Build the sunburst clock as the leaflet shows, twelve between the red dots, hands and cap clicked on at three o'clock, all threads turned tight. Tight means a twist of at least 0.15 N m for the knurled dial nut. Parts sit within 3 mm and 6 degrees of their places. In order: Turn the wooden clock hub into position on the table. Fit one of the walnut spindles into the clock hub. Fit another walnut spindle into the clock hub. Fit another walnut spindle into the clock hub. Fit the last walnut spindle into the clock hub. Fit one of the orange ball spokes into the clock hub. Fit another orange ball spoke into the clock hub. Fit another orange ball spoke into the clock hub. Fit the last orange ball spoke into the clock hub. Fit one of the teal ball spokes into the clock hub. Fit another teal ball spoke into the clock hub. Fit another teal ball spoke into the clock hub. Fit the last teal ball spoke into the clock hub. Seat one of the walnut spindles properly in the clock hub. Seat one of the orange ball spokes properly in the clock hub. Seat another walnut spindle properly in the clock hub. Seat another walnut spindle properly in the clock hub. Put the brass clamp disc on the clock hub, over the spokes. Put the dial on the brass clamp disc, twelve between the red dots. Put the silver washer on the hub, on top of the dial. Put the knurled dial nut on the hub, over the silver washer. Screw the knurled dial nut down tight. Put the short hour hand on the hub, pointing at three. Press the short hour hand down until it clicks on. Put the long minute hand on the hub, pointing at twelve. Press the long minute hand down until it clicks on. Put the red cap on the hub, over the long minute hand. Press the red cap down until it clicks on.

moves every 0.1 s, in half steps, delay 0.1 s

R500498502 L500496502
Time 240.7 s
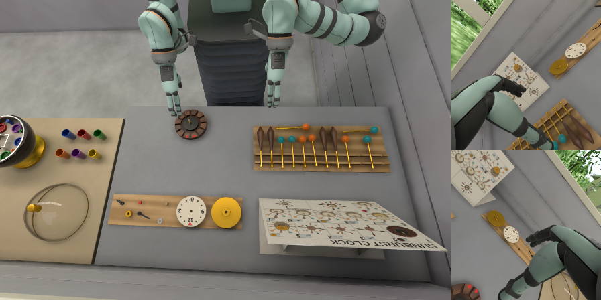C569 R457645346500600500501500400080t513490603i518589604m503590605e446655417 L524640348500600500500500600081t513510603i518411604m503411605e591625386

R490496503e488500497
R476494505500498500500e470502494
R456494506e448502495 L498498502
R436494507500496500500e426500498
R415496510500494500500e396496505
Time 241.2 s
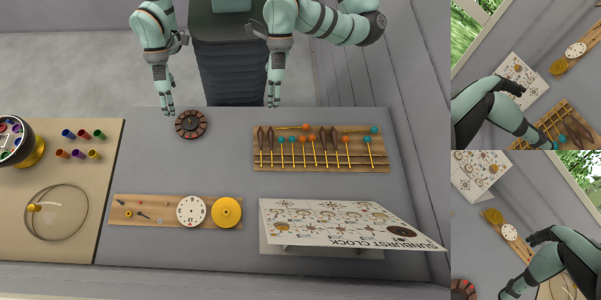C569 R448644347500600500503500400080t513490603i518589604m503590605e436655416 L524640348500600500500500600081t513510603i518411604m503411605e591625386

R399498511500494500500e373488518
R391498513500494500500e391486527
R389500512500492500500e422486532
R397508511500492500500e446492535
R411516510500494500500e464494534
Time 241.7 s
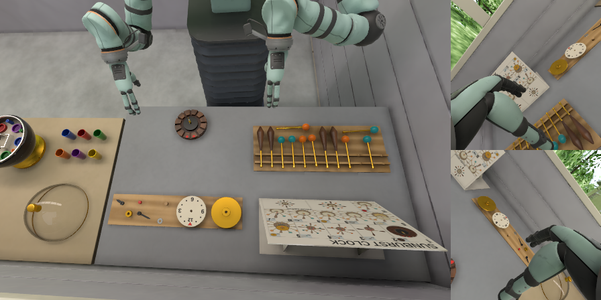C569 R419645349501600500510500400080t513490603i518589604m503590605e410652423 L524640348500600500500500600081t513510603i518411604m503410605e591625386

R431524509e484500533
R450530507498498502500e499506528
R472530505e509508522
R488526503500500502500e511508515
R498514502
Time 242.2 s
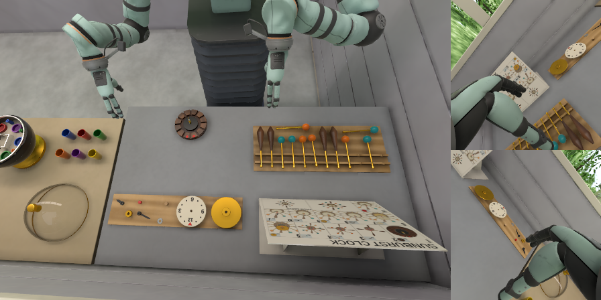C569 R407653350500600500512500401080t513490603i518589604m503590605e409653430 L524640348500600500500500600081t513510603i518411604m503411605e591625386

hold
hold
hold
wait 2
R502494504
hold
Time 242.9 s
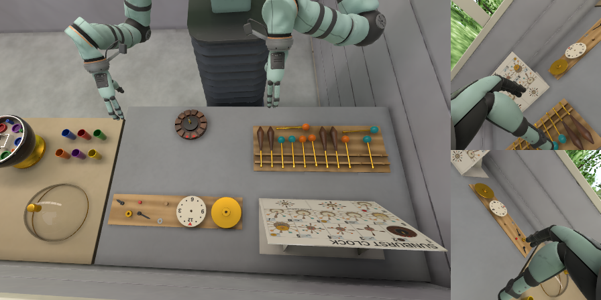C569 R407654350500600500512500401080t513490603i518589604m503590605e410654431 L524640348500600500500500600081t513510603i518411604m503410605e591625386

hold
hold
B502495499
B508484496
B514470493
B518459490
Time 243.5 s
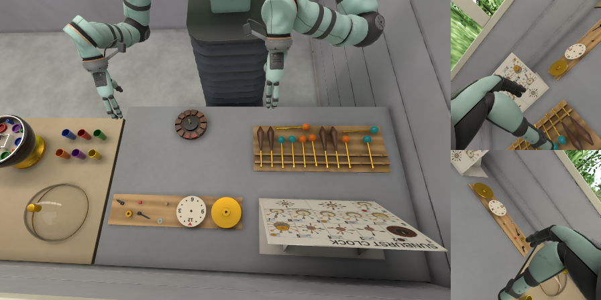C569 R404653350499600499511500401080t513490603i518589604m503590605e402654428 L521640347499600500500500600081t513510603i518411604m503411605e584625382

B520454489
B520457489
B515467492
B508482495
hold
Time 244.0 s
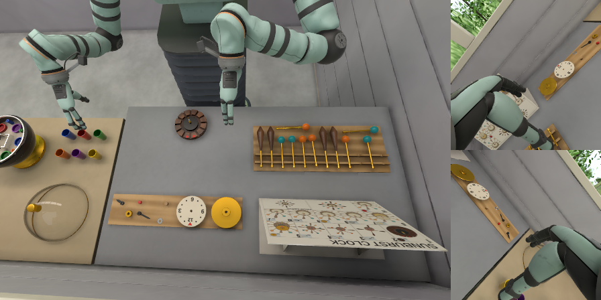C569 R374655342501600500507500400080t513490603i518589604m503590605e383654423 L491640334501600501504499600081t513510603i518411604m503410605e563625371

hold
hold
hold
hold
hold
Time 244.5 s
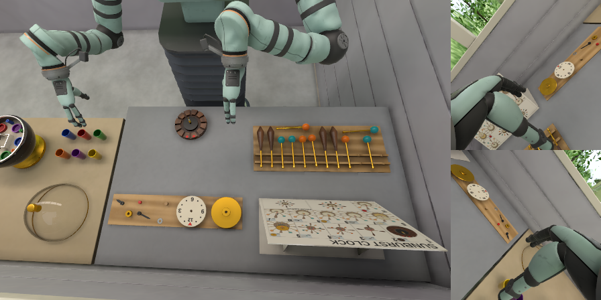C569 R378653343499600500507500400080t513490603i518589604m503590605e383654423 L495640336500600500504500600081t513510603i518411604m503411605e562625370

hold
hold
hold
hold
R500500500e490500503 L500500500
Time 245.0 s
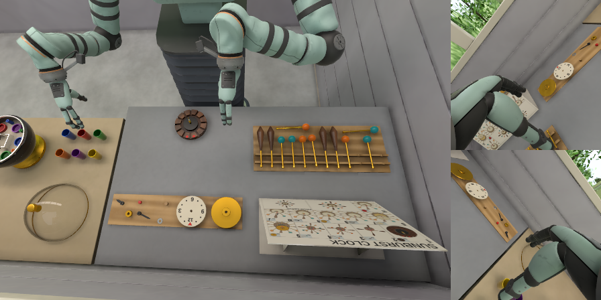C569 R377654343500600500507500400080t513490603i518589604m503590605e383654423 L494640336500600500504500600081t513510603i518411604m503410605e562625370

R498510500e467500512 L498510500e508496490
R498524502e451504520 L498522502e515496483
R500534502e447512519 L500532502e513508481
R502542502e449516519 L502542502e511518481
R502548502e453518520 L502550502e511522485
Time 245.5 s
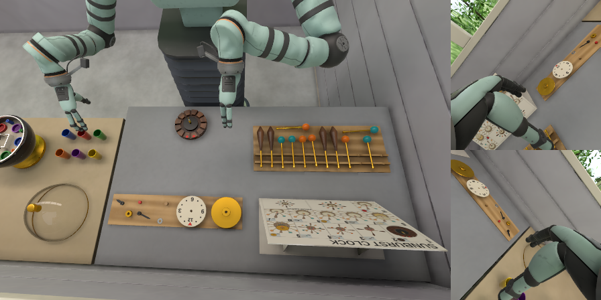C569 R377661343500600500507500400080t513490603i518589604m503590605e371656428 L493647335500600500504500600081t513510603i518411604m503411605e565627367

R502546502500500500500e461518516 L502548500e509524484
R502540502e468520508 L502540500e507524484
R500538502e472520507 L502536502502500500500e505524482
R500538502e472520505 L500538502e505526482
R500536502e474520505 L500538502e505526482
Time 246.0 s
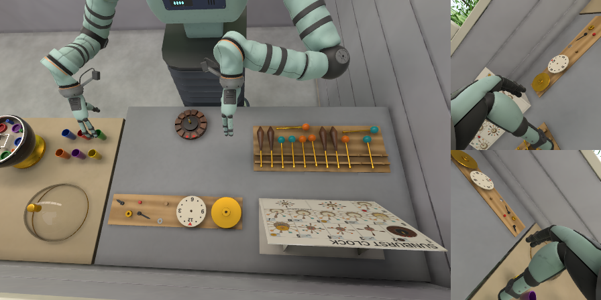C569 R377674343499600501507501400080t513490603i518589604m503590605e362662431 L493660335500600501504499600081t513510603i518411604m503411605e567634362

R500536502e474520503 L502538502e505526482
R502538502e474518503 L502538502e505524480
R502540502e474518503 L502540502e503526480
R502538502e474516501 L502538502e503524478
R502538502e474514501 L500538502e501522476
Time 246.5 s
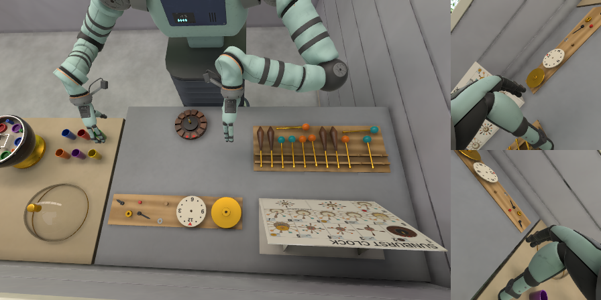C569 R377686343500600501507501400080t513490603i518589604m503590605e355667432 L493672335500600501504499600081t513510603i518411604m503411605e568642357

R502538502e474512501 L500538502e501520476
R500536502e472506501 L502536502e501516476
R500532502e470500498 L502532502e501510474
R502522502e468494496 L502524502e500502470
R502510502e470484494 L502510504498500500500e497490474
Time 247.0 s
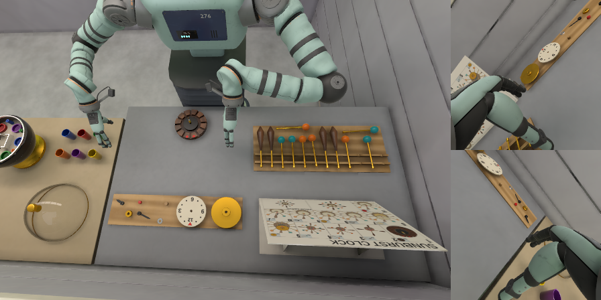C569 R377696343500600501507501400080t513490603i518589604m503590605e347668433 L493682335500600501504499600081t513510603i518411604m503411605e569645350

Re478478497 Le499482486
hold
hold
hold
hold
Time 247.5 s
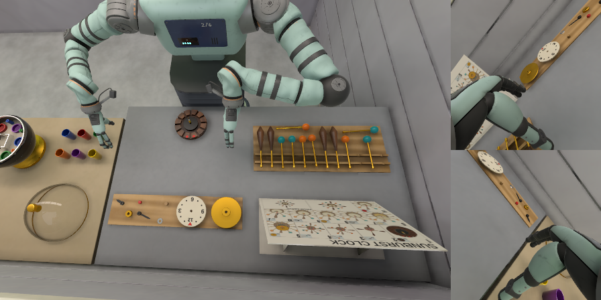C569 R377697343500600500507500400080t513490603i518589604m503590605e344664433 L493683336500600500504500600081t513510603i518411604m503411605e568642348

hold
hold
Li501500500m501500500
Li502500500
Lm502500500
hold
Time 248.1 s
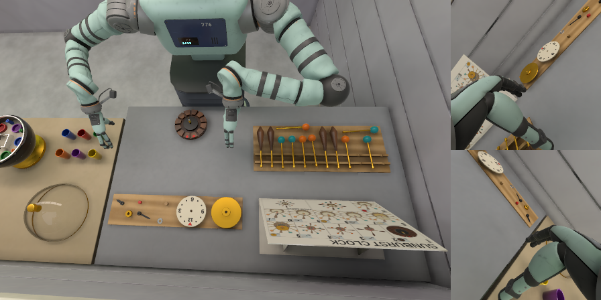C569 R377697343500600500507500400080t513490603i518589604m503590605e344665433 L493683335500600500504500600081t513510603i520411604m505411605e568643348

hold
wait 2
L486496493500510500500t500497501i500507501m500504500
L469494484500522500500t500491501i500508501m500509500
L447496477500538500500t500489501m500512500
L429496470500554502500t500494500i500505500m500505500
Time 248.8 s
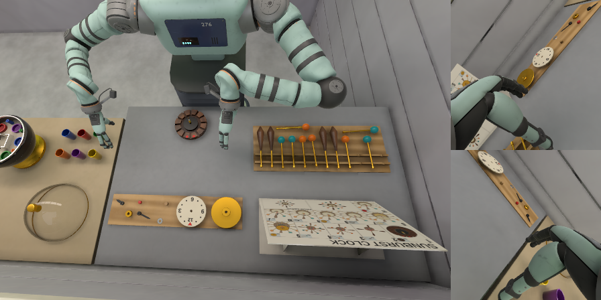C569 R377697343500600500507500400080t513490603i518589604m503590605e344665432 L487683332501600500521500598072t513503605i520419605m505418605e565646347

L417496470500566502500t500496500i500505500m500505500
L413496476500576502500t500494501m500503500
L417498488498582502500t501477500i500511501m500512499
L424498502498582504500t500496500i500502500m500502500
L433496517500582504500t501484498i500509500m500508499
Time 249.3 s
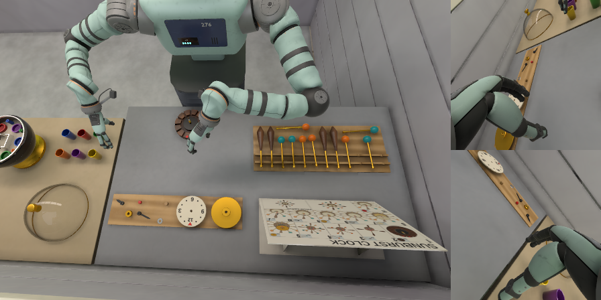C569 R377697343500600500507500400080t513490603i518589604m503590605e344665432 L464683327501600500579499561046t513487605i520428606m505428605e555652344

L442496529500582502500t499511499i500495499m500495500
L454498544500582502500e462514492
L463502558500582502500e462518496
L472506575500582502500e462516496
L480508585500582502500e460514498
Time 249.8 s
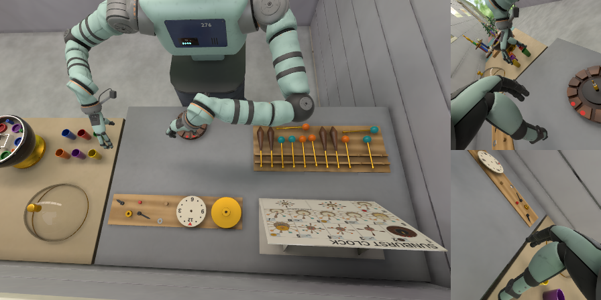C569 R377697343500600500507500400080t513490603i518589604m503590605e344665432 L451683340500600499599500487061t512497604i520424605m505424605e545654342

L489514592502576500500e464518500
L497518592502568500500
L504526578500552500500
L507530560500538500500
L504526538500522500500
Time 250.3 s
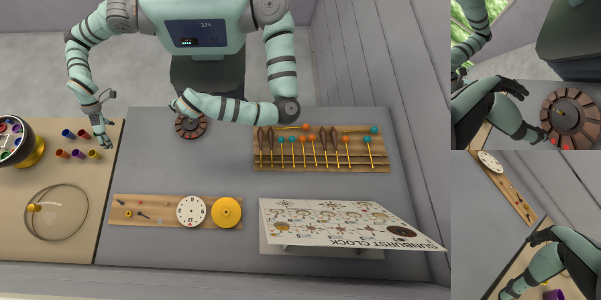C569 R377697343500600500507500400080t513490603i518589604m503590605e344665432 L450690361499600500577500436062t512498604i520423605m505424605e538660343

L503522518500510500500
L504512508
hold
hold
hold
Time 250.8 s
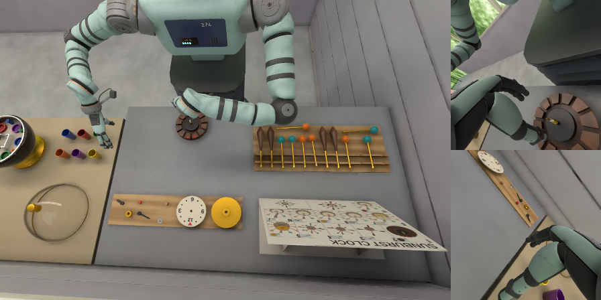C569 R377697343500600500507500400080t513490603i518589604m503590605e344665432 L450693364499600500574500433062t512498604i520423605m505424605e537662344

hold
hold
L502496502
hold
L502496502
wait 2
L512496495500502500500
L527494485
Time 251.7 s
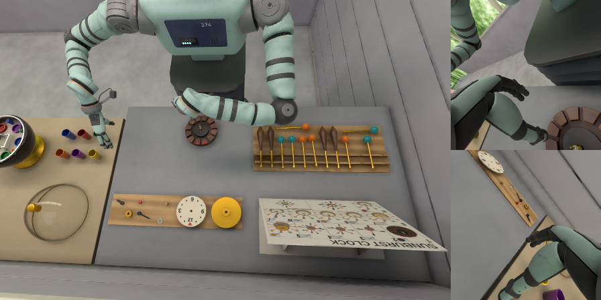C569 R377697343500600500507500400080t513490603i518589604m503590605e344665432 L450693363499600500574500433062t512498604i520423605m505424605e538661343

L539496476500502500500
L548502470500504498500
L543514474
L533524482500502500500
L518524491
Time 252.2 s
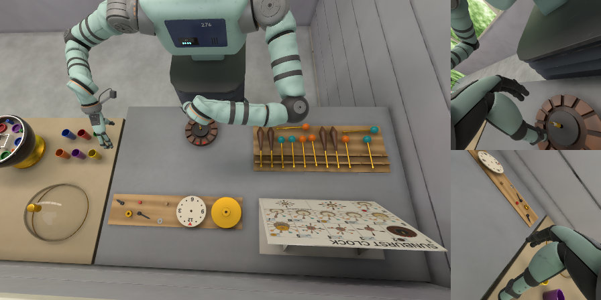C569 R377697343500600500507500400080t513490603i518589604m503590605e344665432 L461695357500600500572500431062t512498604i520423605m505424605e548661345

L508518498
L502508502
hold
L502498502
L502498502e498506504
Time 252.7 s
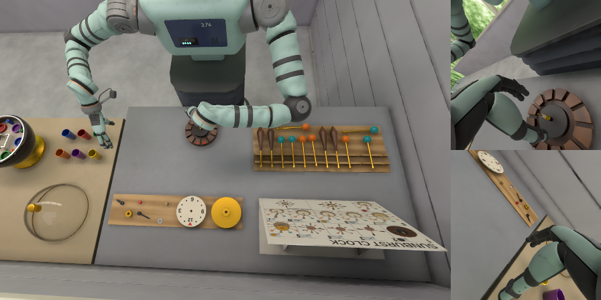C569 R377697343500600500507500400080t513490603i518589604m503590605e344665432 L462698356500600500572500430062t512498604i520423605m505424605e548663346

Le496506504
hold
L502500500
L502514500
L502530502
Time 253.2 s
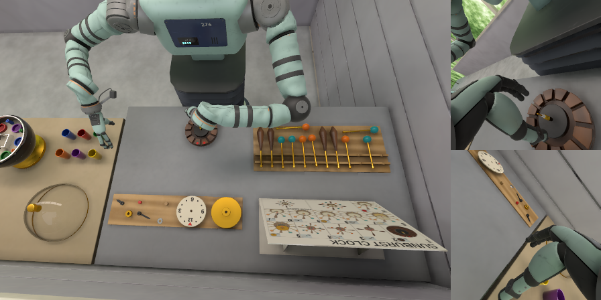C569 R377697343500600500507500400080t513490603i518589604m503590605e344665432 L462699356500600500572500430062t512498604i520423605m505424605e548665348

L502542502
L500548502
L500546502498498500500
L502540502
L502532502
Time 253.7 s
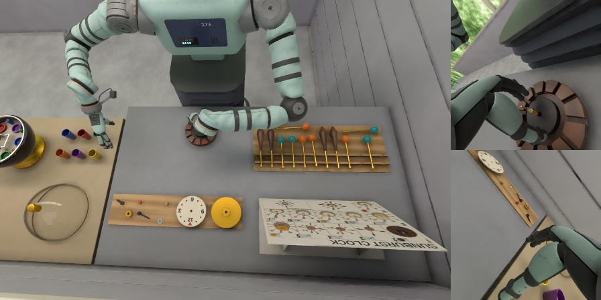C569 R377697343500600500507500400080t513490603i518589604m503590605e344665432 L462712356500600500572500431062t512498604i520423605m505424605e548672352

L502524502
L502512502
hold
Lm500499501
Lt501500500i500504500m500500501
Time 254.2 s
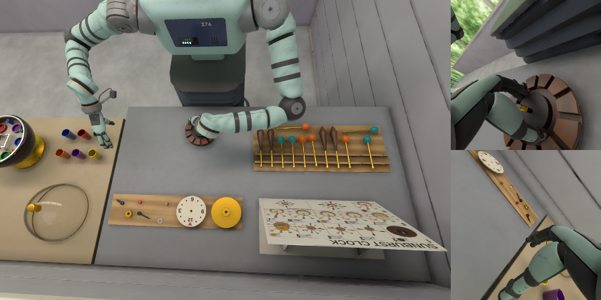C569 R377697343500600500507500400080t513490603i518589604m503590605e344665432 L462716356500600500573500431059t513497604i520425605m505425605e547673353

Li500506500
Li500506500
Lt500493500i500504500m500503500
Lt501479498i499509500m500509499
Lt502466494i499516499m500515497
Lt503464493i499518499m500517497
Lt503464492i499520498m500519496
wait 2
Lt503464492
L502498502
L502492502
L502482502
L502474502
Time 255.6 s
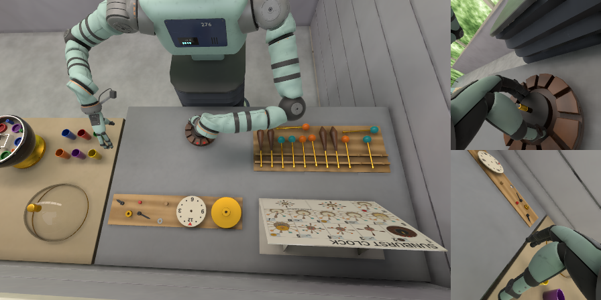C569 R377697343500600500507500400080t513490603i518589604m503590605e344665432 L462716356500600500573499431055t513494605i521427605m506426605e547673353

L502470500500498500500
L507466486500488500500
L512466469500478500500
L514476455500466500500e524496503
L519484443500458502500e528502509
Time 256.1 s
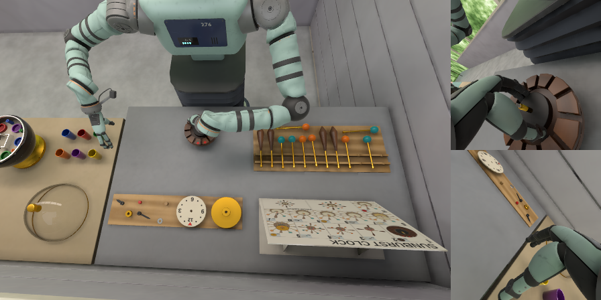C569 R377697343500600500507500400080t513490603i518589604m503590605e344665432 L463708351501600500580499440055t513494605i521427605m506426605e551669352

L519490437500454502500e530498510
L521494435500452500500
L519496441500454500500
L517496447498458500500
L516496457498466500500
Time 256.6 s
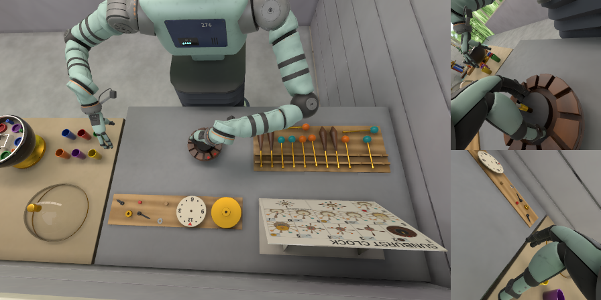C569 R377697343500600500507500400080t513490603i518589604m503590605e344665433 L468708334500600501598500480055t513494605i521427605m506426605e558669354

L514498465500474500500
L509498476500482500500
L507498486498488500500
L502496494498494500500
hold
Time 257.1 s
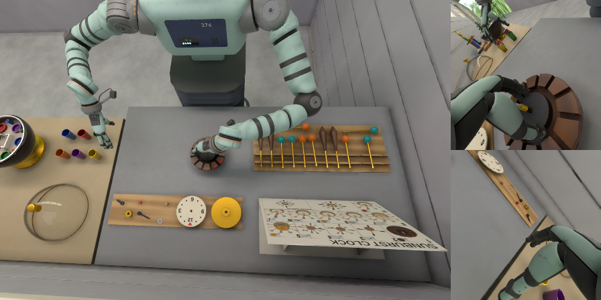C569 R377697343500600500507500400080t513490603i518589604m503590605e344665433 L471708326500600500600500500055t513494605i521427605m506426605e559669354

hold
hold
hold
hold
hold
hold
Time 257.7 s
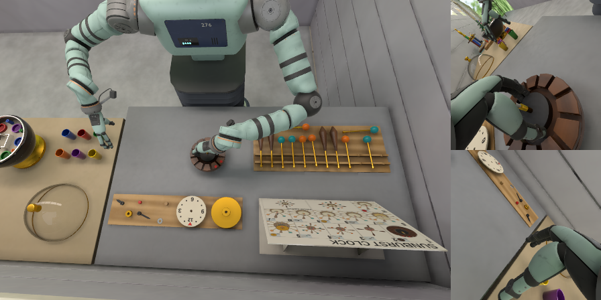C569 R377697343500600500507500400080t513490603i518589604m503590605e344665433 L470708326500600500600500500055t513494605i521427605m506426605e559669354

L502508502500498500500
L502520502500496500500
L502522502t504463492i497520498m500518497
L502520502500498500500
L502514502
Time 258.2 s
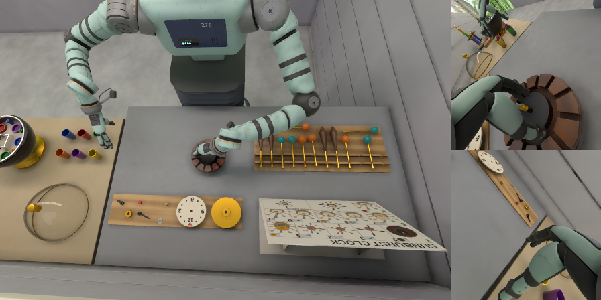C569 R377697343500600500507500400080t513490603i518589604m503590605e344665433 L470714326500600500600499502055t513494605i520427605m506427605e559671356

L502512502t502472495i498515499m500514498
Lt500490500i499505500m500505500
L502498502t499500500i500499500m500499500
Lt499501500i500499500m500499500
Lt500501500i500498500m500498500
